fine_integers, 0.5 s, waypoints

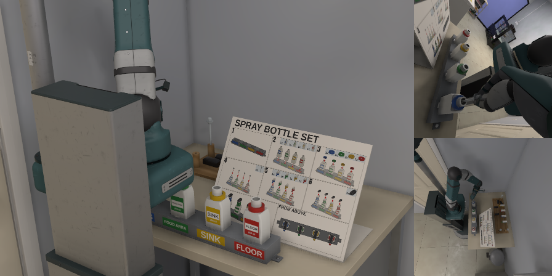R 245 154 225, -18 10 -98, -56 -83 2, 1, tips 16 35 124, 16 59 126, 6 44 67. Base. Camera -944 -948 889, 74 56 -38, 59 -81 -4
24495,15427,22499,-29437,9094,3211,109,1570,3509,12430,1569,5863,12552,640,4373,6696,0,0,0

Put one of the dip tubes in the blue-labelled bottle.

24481,15403,17402,-29411,9074,3152,0,1626,4129,12210,1675,5119,12352,643,4452,6333,16,0,3
